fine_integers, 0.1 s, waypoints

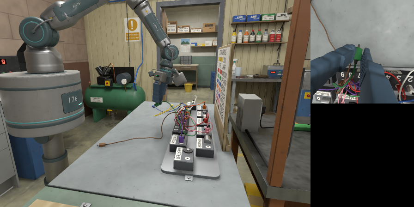R 541 149 1005, -20 -19 -96, 33 91 -25, 15. Base. Camera 736 -749 1237, -22 94 -25, 97 22 -2
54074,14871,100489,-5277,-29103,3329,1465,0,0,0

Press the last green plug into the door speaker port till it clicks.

56925,20550,101897,-3454,-32403,6050,38,9,8,8
